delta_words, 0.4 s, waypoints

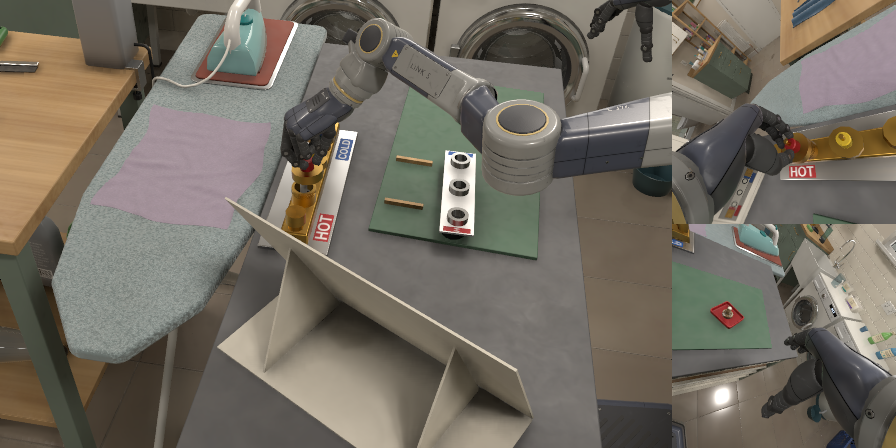R 560 694 1295, 0 100 0, -67 0 74, 96, tips 15 -12 123, 21 106 124, 4 106 125, -13 107 122, -28 104 102. L -22 764 1004, 1 100 0, 98 -1 19, 10, tips 14 -33 123, 25 -63 126, 6 -55 124, -10 -42 56, -22 -42 51. Base. Camera 893, 2 67 74, 100 -3 0

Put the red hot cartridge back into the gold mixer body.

R right 1 up 1 near 2 tipaway 0 L left 5 down 1 away 2 ccw 1 tipleft 1 close 10t502484495i497516495m500503499r500499500l500500500 B500500500
